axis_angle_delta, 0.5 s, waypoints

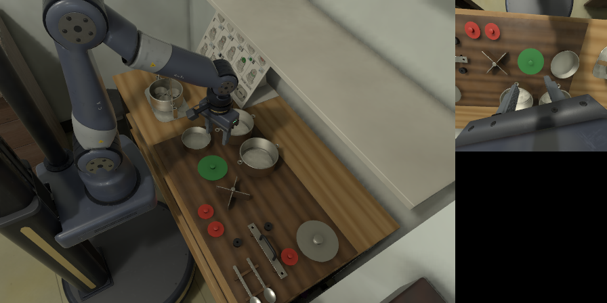R 385 -60 187, 0 1 -100, -34 94 1, 55. Base. Camera 69 -564 907, 35 48 -80, 86 -51 7

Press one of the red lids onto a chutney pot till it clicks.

position: 2.0 -18.6 -5.6; rotation: -0.06 0.00 -1.00 11.8
base: 0.0 0.0 0.0
